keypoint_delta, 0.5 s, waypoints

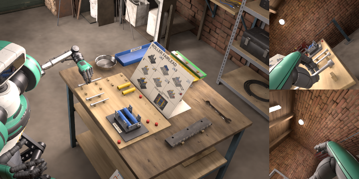R -254 843 634, 73 -12 68, 67 -11 -74, 96, tips 15 -12 123, 21 106 124, 4 106 125, -13 107 122, -28 104 102. L -191 1354 1588, 32 86 -38, -47 50 73, 5, tips 15 -37 124, 23 -57 126, 6 -57 125, -10 -41 58, -21 -41 52. Base. Camera 1417, 5 66 75, 100 -8 0

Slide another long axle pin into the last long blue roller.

R500500499501499500501499500 L566437409497503505495509514t502485494i499508497m500507497r499499499l500499499 B500500500
